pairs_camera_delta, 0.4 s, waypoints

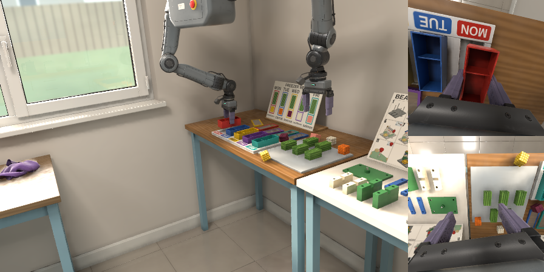R 457 -104 1377, 9 95 30, -60 -19 77, 94. L 149 -90 2006, 5 94 34, -44 -28 85, 51. Base. Camera 1400, -9 -95 -30

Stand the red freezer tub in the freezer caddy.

R: position x=+0 y=+0 z=+0 | L: position x=+1 y=+11 z=-14 rotation rx=-0.1 ry=-1.1 rz=-0.4 grip=-5
